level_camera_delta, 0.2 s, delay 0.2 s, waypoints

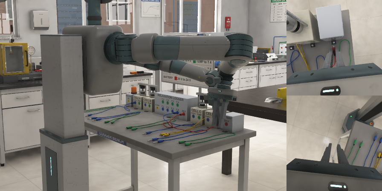R 334 423 1694, -18 97 -19, -74 0 67, 23. L 403 490 1980, 20 97 16, 62 0 -78, 11. Base. Camera 542, 0 17 99, 100 1 0

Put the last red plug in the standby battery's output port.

R500500500500500500500 L510501507500500499489 B500500500
